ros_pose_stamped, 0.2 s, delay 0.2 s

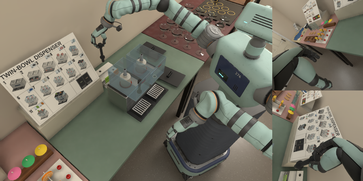R 606 -439 1162, -1 -1 -100, 99 -13 -1, 15, tips 13 24 104, 20 52 105, 6 52 105. L 484 142 1101, 0 0 -100, -100 -4 0, 65, tips 13 0 105, 20 -78 106, 6 -78 105. Base. Camera 780 380 1807, -27 -56 -78, -91 42 1
right_pose: {position: {x: 0.6058, y: -0.4387, z: 1.1617}, orientation: {x: -0.751, y: -0.661, z: 0.005, w: 0.000}}
right_gripper: {position: 0.0148}
right_thumb: {thumb_x: 0.0130, thumb_y: 0.0244, thumb_z: 0.1042}
right_index: {index_x: 0.0205, index_y: 0.0516, index_z: 0.1052}
right_middle: {middle_x: 0.0059, middle_y: 0.0520, middle_z: 0.1055}
left_pose: {position: {x: 0.4840, y: 0.1416, z: 1.1011}, orientation: {x: 0.720, y: -0.694, z: 0.001, w: 0.001}}
left_gripper: {position: 0.0651}
left_thumb: {thumb_x: 0.0130, thumb_y: -0.0005, thumb_z: 0.1047}
left_index: {index_x: 0.0205, index_y: -0.0782, index_z: 0.1057}
left_middle: {middle_x: 0.0057, middle_y: -0.0781, middle_z: 0.1055}
base: {forward: 0.0000, left: 0.0000, turn_left: 0.000}

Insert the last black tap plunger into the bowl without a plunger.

right_pose: {position: {x: 0.6022, y: -0.4425, z: 1.1624}, orientation: {x: -0.751, y: -0.660, z: 0.002, w: 0.001}}
right_gripper: {position: 0.0004}
right_thumb: {thumb_x: 0.0138, thumb_y: 0.0373, thumb_z: 0.1004}
right_index: {index_x: 0.0192, index_y: 0.0451, index_z: 0.1032}
right_middle: {middle_x: 0.0054, middle_y: 0.0452, middle_z: 0.1026}
left_pose: {position: {x: 0.4812, y: 0.1383, z: 1.1035}, orientation: {x: 0.720, y: -0.694, z: 0.001, w: 0.000}}
left_thumb: {thumb_x: 0.0130, thumb_y: -0.0003, thumb_z: 0.1046}
left_index: {index_x: 0.0204, index_y: -0.0778, index_z: 0.1056}
left_middle: {middle_x: 0.0057, middle_y: -0.0783, middle_z: 0.1055}
base: {forward: -0.0385, left: -0.0084, turn_left: -0.186}
